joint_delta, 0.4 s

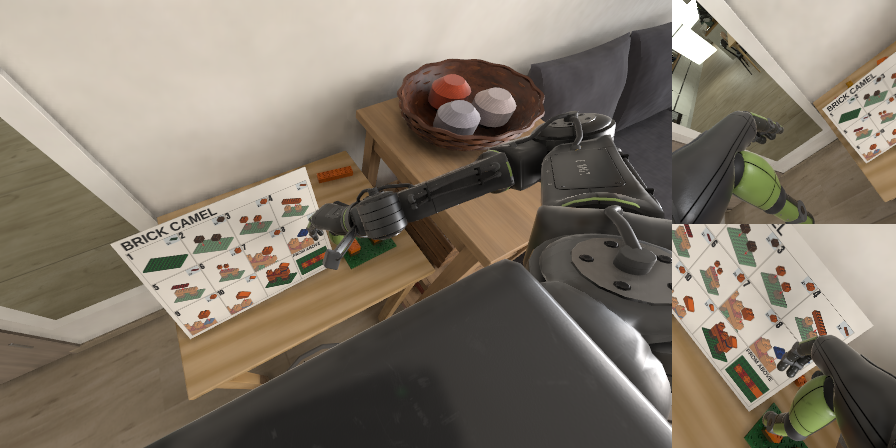R joints 65 58 -100 135 22 -62 70, 353 -143 880, 0 0 -100, 91 41 0, 52, tips 15 13 124, 24 80 125, 6 80 126, -10 40 66, -22 39 60. L joints 60 115 -17 139 111 -78 38, 266 333 1215, 0 0 -100, -100 0 0, 96, tips 15 12 123, 21 -106 124, 4 -106 125, -13 -107 122, -28 -104 102. Torso joints 470. Base. Head -26 58. Camera 82 -30 1424, 48 -23 -85, -44 -90 0

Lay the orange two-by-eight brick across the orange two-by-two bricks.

R501501500494504508497501t500500500i500501500m500500500r500500500l500500499 L485494512498495499506500 B538488435
